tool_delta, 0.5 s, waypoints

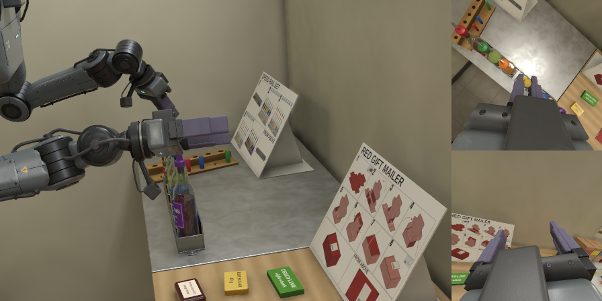R -35 324 1065, 100 -3 3, 1 -47 -88, 94. L -191 462 1721, 41 85 33, 64 -1 -77, 15. Base. Camera 788, -3 32 95, 100 9 0

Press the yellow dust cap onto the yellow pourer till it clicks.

R500500500 L485500520501500500485
